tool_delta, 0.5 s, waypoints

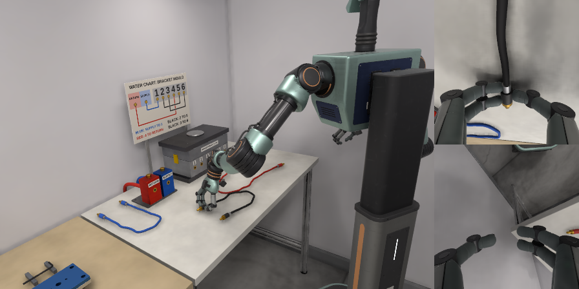R 626 546 1451, -10 93 36, -94 3 -35, 30, tips 0 -24 129, 12 23 130, -12 23 131. L -102 683 1101, -34 93 -11, 56 11 -82, 12, tips 0 16 129, 12 -13 130, -12 -14 131. Base. Camera 689, -2 34 94, 100 6 0

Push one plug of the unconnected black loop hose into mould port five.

R500500500500500500501t500500500i500500500m500500500 L477493438500500500488t500486492i500510495m500511494
